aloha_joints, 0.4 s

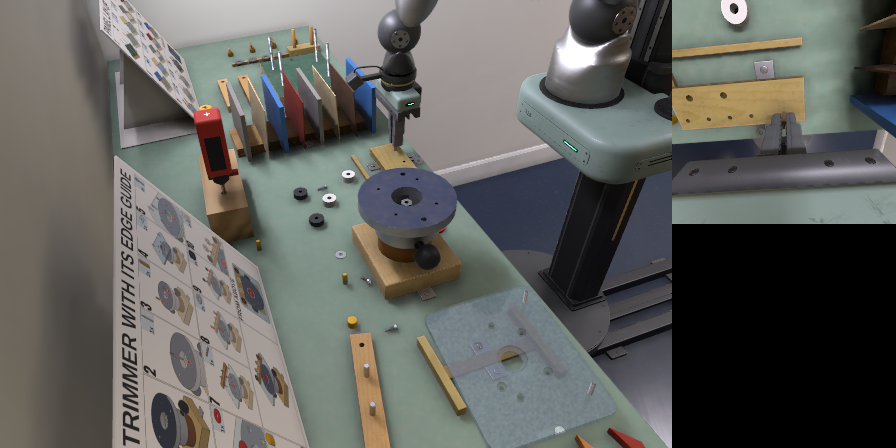R joints -3 28 -13 127 14 26 -21, 433 -56 44, 0 0 -100, 0 -100 0, 5. Torso joints 527. Base. Camera 837 805 641, -22 -72 -66, -94 33 -5
[-0.052, 0.492, -0.222, 2.219, 0.245, 0.454, -0.366, 0.05, 0.527, 0.000, 0.000, 0.000]

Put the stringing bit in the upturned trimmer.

[-0.066, 0.469, -0.234, 2.214, 0.233, 0.482, -0.352, 0.00, 0.527, 0.000, 0.000, 0.000]
